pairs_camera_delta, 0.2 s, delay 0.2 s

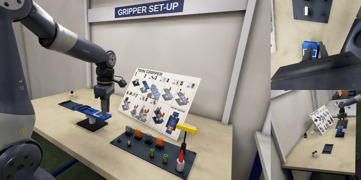R -131 92 651, -5 96 27, -17 26 -95, 24. Base. Camera 373, 5 -96 -26

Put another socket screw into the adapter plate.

position x=+58 y=+27 z=-46 rotation rx=+2.0 ry=-45.1 rz=-12.3
